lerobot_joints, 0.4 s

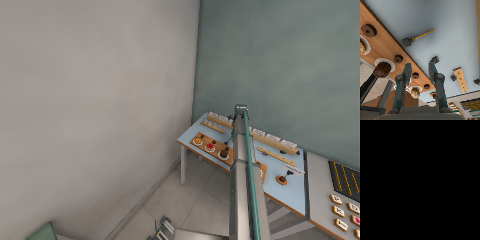R joints 11 94 148 148 -7 -101 -42, 757 -166 110, -15 -9 -98, 50 -87 0, 40. Torso joints 652. Base. Camera 41 181 794, 78 10 -62, 13 -99 0
{"j1.pos": 11.2, "j2.pos": 93.9, "j3.pos": 148.4, "j4.pos": 148.4, "j5.pos": -6.8, "j6.pos": -101.3, "j7.pos": -42.2, "grip.pos": 42, "t1.pos": 652.4, "forward.pos": 0.0, "left.pos": 0.0, "turn_left.pos": 0.0}

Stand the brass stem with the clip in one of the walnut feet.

{"j1.pos": 6.6, "j2.pos": 91.7, "j3.pos": 136.4, "j4.pos": 136.4, "j5.pos": -17.5, "j6.pos": -95.3, "j7.pos": -78.9, "grip.pos": 42, "t1.pos": 652.4, "forward.pos": -0.1, "left.pos": -0.1, "turn_left.pos": 0.0}
